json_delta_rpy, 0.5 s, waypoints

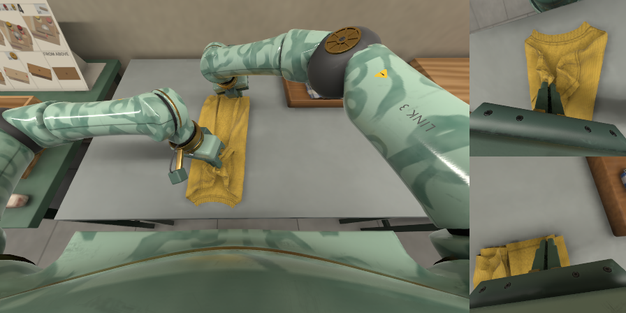R 655 -16 841, 43 -30 -85, -8 -95 30, 3. L 347 52 870, -1 -35 -94, 33 88 -33, 3. Base. Head 0 63. Camera 164 0 1271, 45 0 -89, 0 -100 0

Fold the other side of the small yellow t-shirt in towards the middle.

{"right": {"position": {"x": -1.1, "y": 9.5, "z": -10.5}, "rotation": {"roll": -3.4, "pitch": -1.7, "yaw": -0.2}, "grip": 0.01}, "left": {"position": {"x": 0.9, "y": 26.2, "z": -30.1}, "rotation": {"roll": -3.6, "pitch": -1.8, "yaw": -4.2}, "grip": 0.02}}
